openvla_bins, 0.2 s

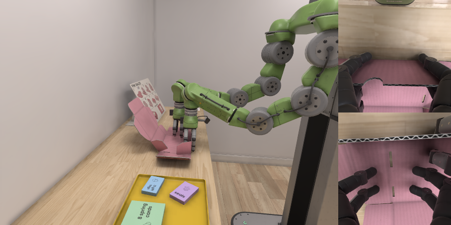R 53 117 1094, -2 97 26, -14 25 -96, 59, tips 19 -37 139, 18 38 140, -18 35 136, -18 -37 138. L 100 153 972, -2 96 27, -12 26 -96, 83, tips 18 50 147, 18 -49 146, -18 -52 146, -18 53 146. Base. Camera 418, 1 -96 -26

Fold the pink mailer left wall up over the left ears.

131 116 135 129 124 137 108 128 129 127 128 127 126 128 128 128 128 129 127 128 128 128 128 128 128 169 128 128 128 128 128 128 128 128 128 128 127 128 128 128 128
